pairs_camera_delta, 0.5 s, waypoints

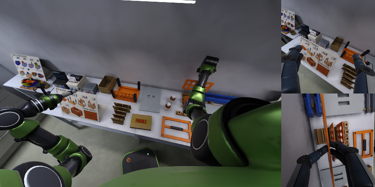R 529 -106 838, 18 70 69, -25 71 -66, 0, tips 0 -6 143, 12 8 146, -12 8 146. L -445 -8 540, -21 -35 91, 97 -20 14, 126, tips 0 75 145, 12 -74 147, -12 -74 147. Base. Camera 922, 0 -58 -81

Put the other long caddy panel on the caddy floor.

R: position x=+0 y=+0 z=+0 thumb thumb_x=+0 thumb_y=+29 thumb_z=-19 index index_x=+0 index_y=-28 index_z=-17 middle middle_x=+0 middle_y=-28 middle_z=-16 | L: position x=+0 y=+0 z=+0 rotation rx=+0.0 ry=+0.1 rz=+0.0 | base forward=+45 left=+95 turn_left=+0.0
